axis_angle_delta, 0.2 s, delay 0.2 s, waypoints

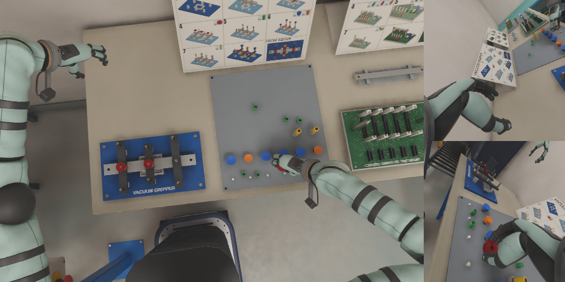R 362 -348 65, 0 0 -100, 70 72 0, 22, tips 13 23 104, 20 57 105, 5 58 105. L 662 122 296, 0 0 -100, -49 87 0, 50, tips 13 -8 105, 20 -71 106, 5 -71 106. Base. Camera 308 -125 1042, 17 -2 -99, -15 -99 0

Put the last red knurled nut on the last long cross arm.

right position: 1.6 7.3 0.8; rotation: 0.00 0.00 1.00 25.4; gripper: 0.8; thumb: 0.1 1.2 -0.4; index: -0.2 -0.6 -0.1; middle: 0.0 -0.7 -0.2
left position: 0.0 0.0 0.0; rotation: 0.51 0.79 -0.34 0.3; thumb: 0.0 0.0 0.0; index: 0.0 -0.1 0.0; middle: 0.0 -0.1 0.0
